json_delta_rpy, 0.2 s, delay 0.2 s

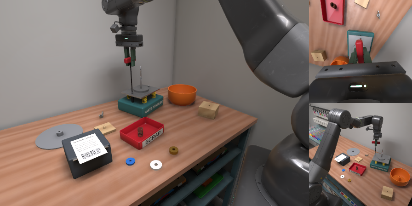R 692 -218 253, 0 0 -100, 98 18 0, 16. Base. Camera 183 348 402, 50 -76 -42, -83 -56 0

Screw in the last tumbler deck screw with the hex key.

{"arm": {"position": {"x": 0.3, "y": 0.3, "z": -3.7}, "rotation": {"roll": 0.1, "pitch": 0.2, "yaw": 1.3}, "grip": 0.00}}
